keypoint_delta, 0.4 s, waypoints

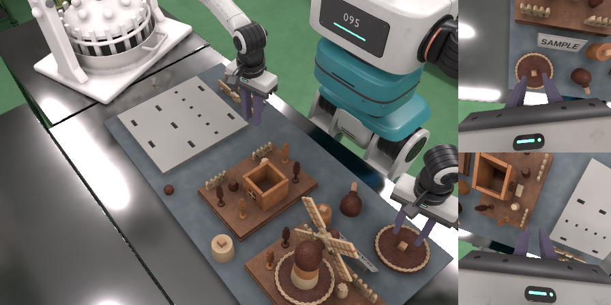R 14 844 827, 0 100 -1, -77 1 64, 23. L 362 903 490, 0 100 0, -79 0 61, 41. Base. Camera 997, -5 77 64, 100 6 0

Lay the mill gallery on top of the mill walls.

R451480567505501510494500493 L502527500501500504497501498 B500500500
